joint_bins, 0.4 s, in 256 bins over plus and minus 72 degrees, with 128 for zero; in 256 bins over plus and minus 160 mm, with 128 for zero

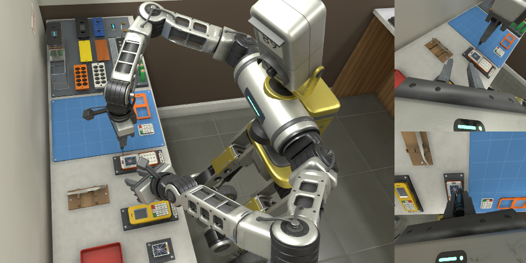R joints 103 31 -103 94 -79 82 -125, 463 -115 109, 0 0 -100, 10 -99 0, 16. L joints 120 41 -132 118 -92 13 -163, 461 43 139, 37 -67 -64, -88 -48 0, 34. Torso joints 349. Base. Camera 572 534 1006, -30 -54 -78, -93 34 12

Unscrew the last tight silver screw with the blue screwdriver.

127 129 131 128 127 131 86 1 128 128 128 128 128 128 128 79 128 128 128 128
